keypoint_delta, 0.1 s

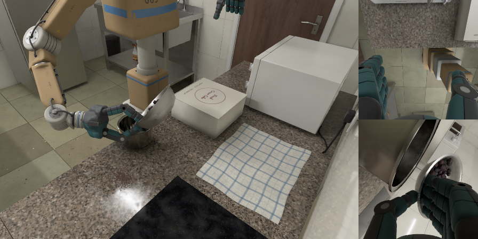R -139 533 657, 99 15 7, 9 -85 53, 9, tips 0 -12 178, 43 23 184, 14 23 184, -14 23 184, -43 23 184. L 263 286 1335, 0 100 0, -64 0 -77, 156, tips 0 97 180, 43 -93 183, 14 -93 183, -14 -93 183, -43 -93 183. Camera 671, 2 61 79, 100 -3 0

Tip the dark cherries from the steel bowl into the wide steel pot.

R500500500501490505499506495t500523488i500489496m500490496r500490496l500489496 L500500500
